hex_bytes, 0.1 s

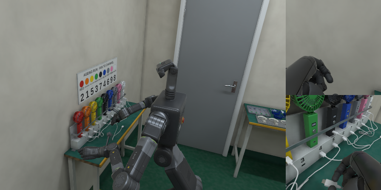R -203 911 1530, -49 87 -1, -5 -2 100, 2, tips 18 34 106, 18 57 108, 6 44 64, -10 43 57, -22 42 52. L -309 862 1078, -52 67 53, 85 34 41, 12, tips 18 -28 107, 17 -66 108, 6 -44 74, -10 -40 66, -22 -39 60. Base. Camera 1023, 3 38 92, 100 -7 0

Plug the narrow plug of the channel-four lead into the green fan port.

8678BF83D78F7F98D0FFF800800800800800800800800800800800800800800800800800800800800800DF4800800800800800800800800800800800800800800800800800800
